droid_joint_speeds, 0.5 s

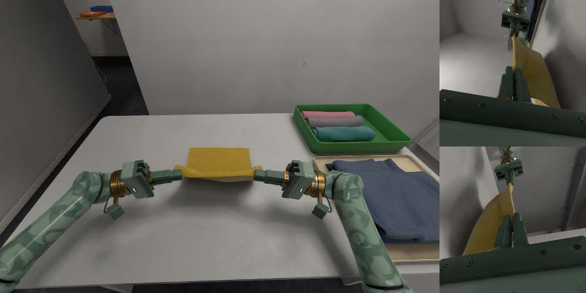R joints 16 18 -2 108 129 -87 44, 461 -104 145, 17 98 1, -4 0 100, 5. L joints 23 43 -25 108 143 -58 21, 464 112 145, 19 -98 -1, 6 2 -100, 4. Torso joints 237. Base. Head 0 45. Camera 192 0 523, 71 0 -71, 0 -100 0

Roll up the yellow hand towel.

[0.04, -0.15, 0.10, -0.10, 0.08, -0.20, -0.58, 0.94, -0.04, -0.20, 0.16, -0.10, 0.02, -0.24, -0.55, 1.00, 0.000, 0.000, 0.000, 0.000, 0.00, 0.00]
